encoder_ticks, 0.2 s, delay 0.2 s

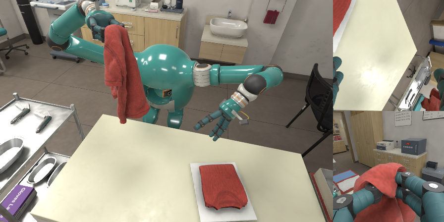R joints 148 78 -58 106 -93 49 -51, 523 -46 1337, 71 70 -9, 70 -71 -1, 0, tips 0 -6 141, 12 6 144, -12 8 145. L joints 126 111 -73 111 -53 61 -17, 522 283 1026, 45 -55 -71, 50 -50 71, 126, tips 0 75 145, 12 -74 147, -12 -74 147. Torso joints 320. Base. Camera 1054 224 1545, -75 -14 -64, -22 97 5
3730,2939,1393,3258,989,2606,1471,0,0,-6,141,12,6,144,-12,8,145,3479,3306,1215,3310,1442,2739,1854,126,0,75,145,12,-74,147,-12,-74,147,320,0,0,2048

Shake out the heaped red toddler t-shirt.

3731,2938,1394,3256,991,2609,1906,0,0,13,130,12,-10,136,-12,-10,136,3480,3306,1215,3309,1442,2740,1855,126,0,75,145,12,-74,147,-12,-74,147,319,0,0,2048
